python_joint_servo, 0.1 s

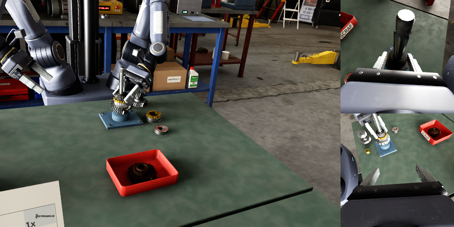R joints 28 10 4 101 33 69 70, 439 -259 967, 27 72 -64, 94 -35 0, 105. L joints -29 25 -22 116 64 37 65, 451 5 900, 25 -72 -64, -94 -33 0, 56. Torso joints 402. Base. Camera 1486 -346 1362, -79 43 -43, 43 90 10
right.servo_j([0.493, 0.176, 0.062, 1.754, 0.583, 1.212, 1.228])
right.gripper.move(0.105)
left.servo_j([-0.510, 0.437, -0.389, 2.018, 1.122, 0.651, 1.137])
left.gripper.move(0.056)
torso.move(0.402)
base.move(0.000, 0.000, 0.000)

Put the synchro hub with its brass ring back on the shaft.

right.servo_j([0.493, 0.177, 0.062, 1.753, 0.582, 1.212, 1.229])
left.servo_j([-0.502, 0.445, -0.385, 2.019, 1.132, 0.650, 1.122])
left.gripper.move(0.078)
